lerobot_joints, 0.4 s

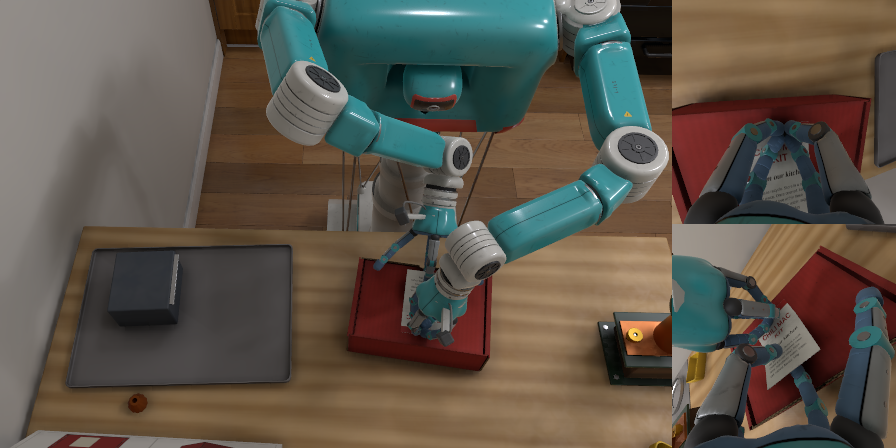R joints 112 17 -106 110 -127 84 134, 466 -7 932, 78 -10 -61, -61 8 -79, 13, tips 0 -12 123, 89 0 114, 0 15 123, -88 0 114. L joints 89 24 -76 70 -93 69 12, 553 -19 914, 18 -26 -95, 57 -75 32, 5, tips 0 10 123, 9 0 123, 0 -8 122, -10 0 123. Torso joints 404. Base. Camera 944 -151 1899, -51 -2 -86, -3 100 0
{"right_j1.pos": 112.3, "right_j2.pos": 17.3, "right_j3.pos": -105.7, "right_j4.pos": 110.2, "right_j5.pos": -126.9, "right_j6.pos": 84.0, "right_j7.pos": 134.1, "right_grip.pos": 10, "right_thumb_x.pos": 0.0, "right_thumb_y.pos": -11.8, "right_thumb_z.pos": 122.8, "right_index_x.pos": 89.2, "right_index_y.pos": 0.0, "right_index_z.pos": 114.0, "right_middle_x.pos": 0.0, "right_middle_y.pos": 14.5, "right_middle_z.pos": 123.4, "right_ring_x.pos": -88.5, "right_ring_y.pos": 0.0, "right_ring_z.pos": 114.5, "left_j1.pos": 89.3, "left_j2.pos": 23.5, "left_j3.pos": -75.8, "left_j4.pos": 70.4, "left_j5.pos": -93.1, "left_j6.pos": 68.5, "left_j7.pos": 12.0, "left_grip.pos": 4, "left_thumb_x.pos": 0.0, "left_thumb_y.pos": 10.0, "left_thumb_z.pos": 123.4, "left_index_x.pos": 8.6, "left_index_y.pos": 0.0, "left_index_z.pos": 123.2, "left_middle_x.pos": 0.0, "left_middle_y.pos": -8.0, "left_middle_z.pos": 122.4, "left_ring_x.pos": -10.2, "left_ring_y.pos": 0.0, "left_ring_z.pos": 123.5, "t1.pos": 404.4, "forward.pos": 0.0, "left.pos": 0.0, "turn_left.pos": 0.0}

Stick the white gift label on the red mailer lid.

{"right_j1.pos": 113.8, "right_j2.pos": 17.6, "right_j3.pos": -103.9, "right_j4.pos": 112.5, "right_j5.pos": -125.0, "right_j6.pos": 85.9, "right_j7.pos": 134.7, "right_grip.pos": 11, "right_thumb_x.pos": 0.0, "right_thumb_y.pos": -11.9, "right_thumb_z.pos": 122.8, "right_index_x.pos": 96.0, "right_index_y.pos": 0.0, "right_index_z.pos": 108.8, "right_middle_x.pos": 0.0, "right_middle_y.pos": 14.1, "right_middle_z.pos": 123.0, "right_ring_x.pos": -95.2, "right_ring_y.pos": 0.0, "right_ring_z.pos": 109.7, "left_j1.pos": 88.7, "left_j2.pos": 23.1, "left_j3.pos": -76.2, "left_j4.pos": 69.9, "left_j5.pos": -93.1, "left_j6.pos": 68.2, "left_j7.pos": 11.7, "left_grip.pos": 15, "left_thumb_x.pos": 0.0, "left_thumb_y.pos": 9.9, "left_thumb_z.pos": 123.4, "left_index_x.pos": 14.6, "left_index_y.pos": 0.0, "left_index_z.pos": 125.1, "left_middle_x.pos": 0.0, "left_middle_y.pos": -22.1, "left_middle_z.pos": 128.2, "left_ring_x.pos": -10.2, "left_ring_y.pos": 0.0, "left_ring_z.pos": 123.3, "t1.pos": 404.0, "forward.pos": 0.2, "left.pos": 0.0, "turn_left.pos": 0.0}
